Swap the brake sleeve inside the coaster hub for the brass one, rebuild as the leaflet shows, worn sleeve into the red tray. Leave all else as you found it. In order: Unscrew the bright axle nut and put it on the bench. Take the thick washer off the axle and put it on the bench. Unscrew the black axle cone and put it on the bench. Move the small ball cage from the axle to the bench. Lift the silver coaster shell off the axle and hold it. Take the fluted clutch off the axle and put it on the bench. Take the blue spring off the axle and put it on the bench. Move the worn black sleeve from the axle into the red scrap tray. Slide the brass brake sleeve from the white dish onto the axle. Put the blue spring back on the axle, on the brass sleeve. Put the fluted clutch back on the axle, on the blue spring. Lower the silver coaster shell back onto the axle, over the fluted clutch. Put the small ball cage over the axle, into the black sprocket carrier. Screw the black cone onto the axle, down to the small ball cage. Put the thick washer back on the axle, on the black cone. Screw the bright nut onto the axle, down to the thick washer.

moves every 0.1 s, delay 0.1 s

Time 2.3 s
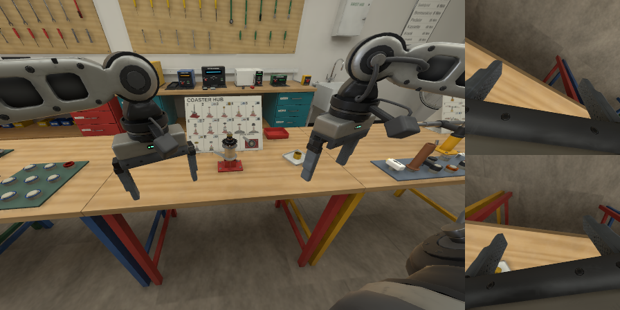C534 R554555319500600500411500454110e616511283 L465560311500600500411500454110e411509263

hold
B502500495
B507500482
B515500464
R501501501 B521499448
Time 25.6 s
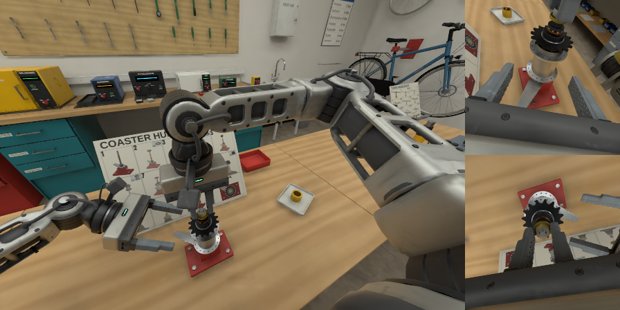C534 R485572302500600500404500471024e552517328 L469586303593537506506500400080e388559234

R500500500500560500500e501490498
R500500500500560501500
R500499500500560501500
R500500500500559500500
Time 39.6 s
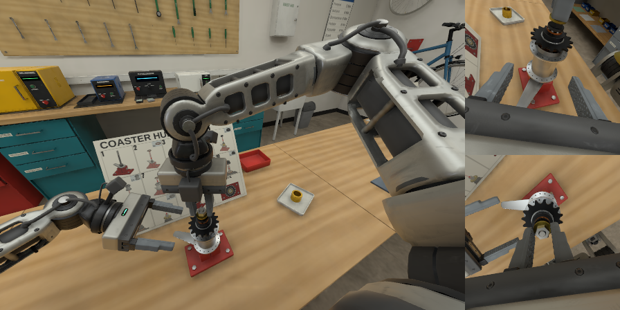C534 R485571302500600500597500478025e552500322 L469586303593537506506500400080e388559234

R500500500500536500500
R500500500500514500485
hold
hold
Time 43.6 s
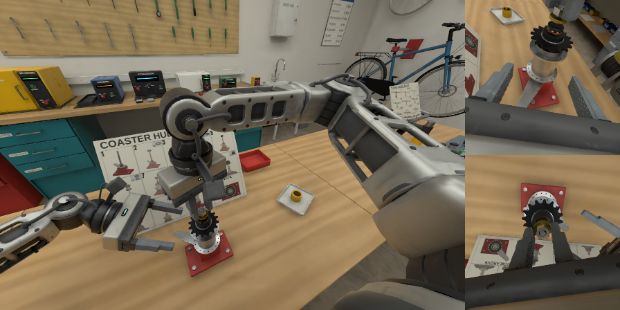C534 R485571302500600500421500438025e552519329 L469586303593537506506500400080e388559234

R500501500500559500500
R500500500500560500500
R500500500500560500500
R500500500500560500500e501490498
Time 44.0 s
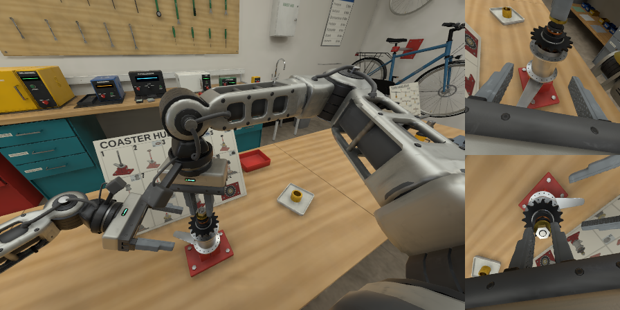C534 R485571302500600500405500531025e552515328 L469586303593537506506500400080e388559234

R500500500500560500500
R500499500500559500500
R500500500500559500500
R500500500500560500500e501490497
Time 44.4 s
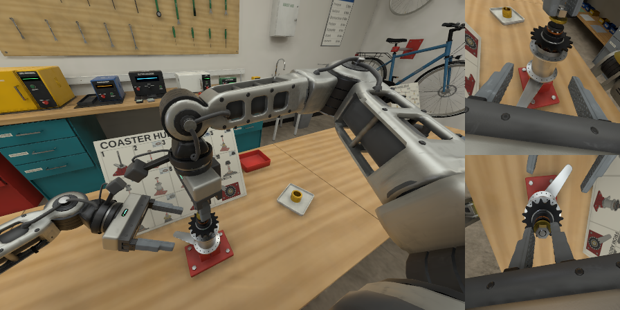C534 R485571302501600500462500593025e552512327 L469586303593537506506500400080e388559234

R500500500500560500500
R500499500501560500500
R500500500501559500500
R500500500500559500500e500488496
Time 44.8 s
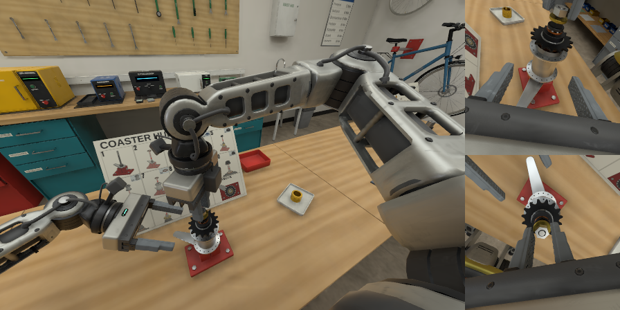C534 R485571302501600500537499593025e552508326 L469586303593537506506500400080e388559234

R500500500500560501500
R500500500500560500500
R500500500500559500500
R500500500500560500500e499487494
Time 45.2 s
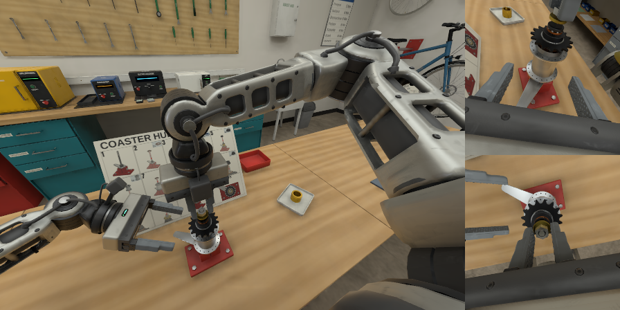C534 R485571302500600500595500531025e552504324 L469586303593537506506500400080e388559234

R500500499500560500500
R500500500500555500500
R500500500500535500500
R500500500500514500500
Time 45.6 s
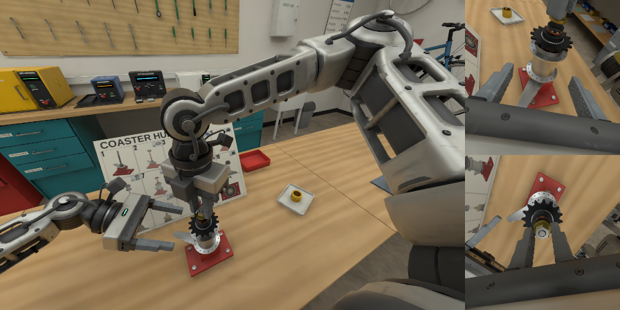C534 R485571302500600500587500450025e552498322 L469586303593537506506500400080e388559234

hold
hold
R500500500500499500476
hold
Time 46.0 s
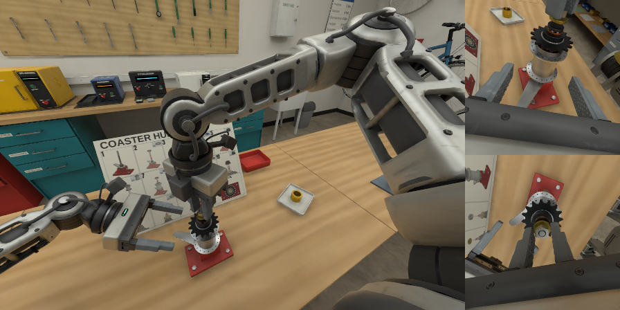C534 R485571302500600500585500448023e552498322 L469586303593537506506500400080e388559234

hold
hold
R500500500500496500500
R500500500500477500500
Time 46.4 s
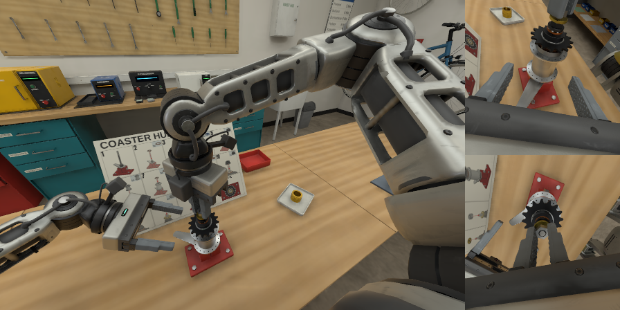C534 R485571302500600500586500449016e552498322 L469586303593537506506500400080e388559234

R500500500500456500500
R500500500500446500500e501509504
R500500500500444500500
R500500500500443500500
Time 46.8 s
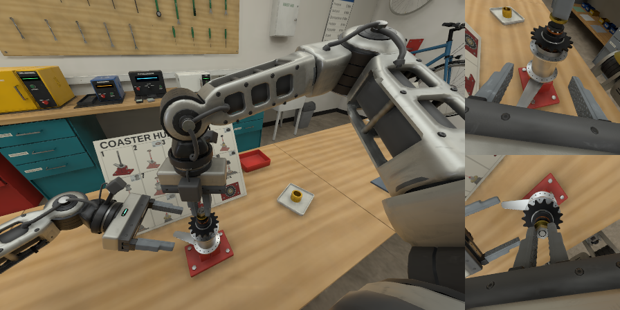C534 R485571302500600500600500509016e552501323 L469586303593537506506500400080e388559234

R500500500500443500500
R500500500500443500500
R500500500500443500500e501508503
R500500500500443500500
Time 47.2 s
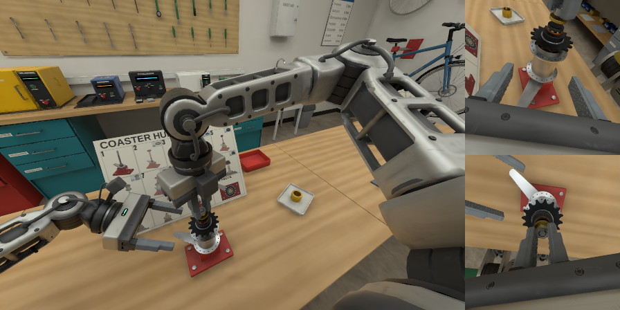C534 R485571302500600500552500586016e552507326 L469586303593537506506500400080e388559234

R500500500500443500500
R500500500500443500500
R500500500500443500500e500506502
R500500500500443500500
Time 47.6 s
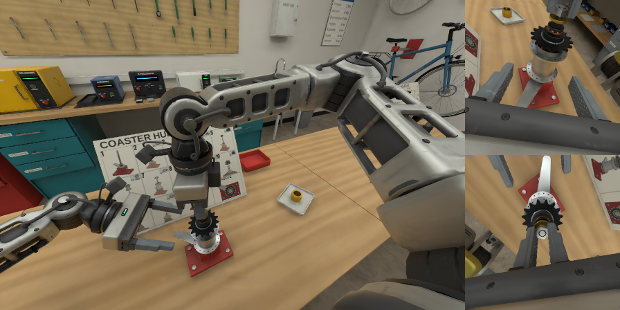C534 R485571302500600500482500598016e552510327 L469586303593537506506500400080e388559234

R500500500500443500500
R500500500500443500500
R500500500500443500500
R500499500500443500500e499505501
